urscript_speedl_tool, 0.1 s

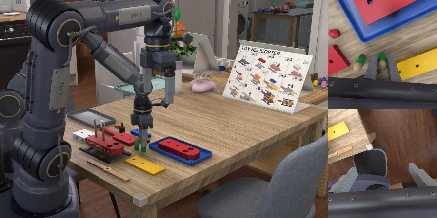R -16 335 1124, 0 100 0, 50 0 -87, 110. L -77 642 1505, 0 100 0, 27 0 -96, 19. Base. Camera 693, 0 32 95, 100 0 0

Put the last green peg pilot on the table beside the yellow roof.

speedl(in_tool([0.000, 0.000, 0.000, 0.00, 0.00, 0.00]), a=5) # right
rq_move(0) # right
speedl(in_tool([0.001, -0.003, 0.049, 0.00, 0.00, 0.00]), a=5) # left
rq_move(232) # left
set_base([0.000, 0.000, 0.00])
